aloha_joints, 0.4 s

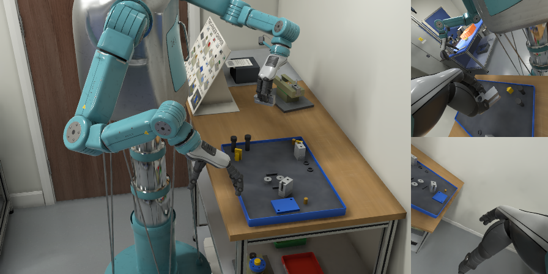R joints -22 29 46 124 53 -83 -15, 287 -482 1093, 0 0 -100, 100 0 0, 96, tips 15 -12 123, 21 106 124, 4 106 125. L joints 59 24 -67 87 91 -76 -58, 403 31 1092, 0 0 -100, 37 93 0, 14, tips 15 -33 124, 24 -61 125, 6 -61 125. Torso joints 513. Base. Camera 400 -1545 1888, -11 85 -52, 99 12 -1
[1.031, 0.413, -1.168, 1.514, 1.592, -1.322, -1.019, 0.14, 0.015, -0.033, 0.124, 0.024, -0.061, 0.125, 0.006, -0.061, 0.125, -0.389, 0.506, 0.803, 2.158, 0.924, -1.449, -0.260, 1.00, 0.015, -0.012, 0.123, 0.021, 0.106, 0.124, 0.004, 0.106, 0.125, 0.513, 0.000, 0.000, 0.000]

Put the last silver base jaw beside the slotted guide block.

[0.927, 0.682, -1.061, 1.589, 1.527, -1.158, -0.818, 0.00, 0.017, -0.047, 0.120, 0.023, -0.054, 0.123, 0.006, -0.055, 0.123, -0.390, 0.505, 0.803, 2.158, 0.924, -1.449, -0.261, 1.00, 0.015, -0.012, 0.123, 0.021, 0.106, 0.124, 0.004, 0.106, 0.125, 0.513, 0.000, 0.000, 0.000]
